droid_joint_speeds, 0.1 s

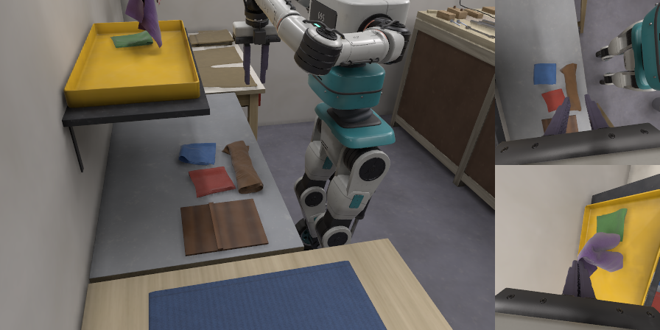R joints 121 16 -85 66 -107 83 -39, 672 -95 569, 77 -1 -64, -64 2 -77, 2. L joints 98 33 -75 111 104 -101 -10, 380 93 314, -1 -7 -100, -100 2 0, 36. Torso joints 403. Base. Camera 657 1172 756, -19 -80 -56, -97 22 1

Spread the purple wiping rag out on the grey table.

[0.13, 0.27, 0.10, 0.50, 0.19, 0.29, 0.15, 1.00, 0.00, 0.00, 0.00, 0.00, 0.00, 0.00, 0.00, 0.72, 0.000, 0.000, 0.000, 0.00]
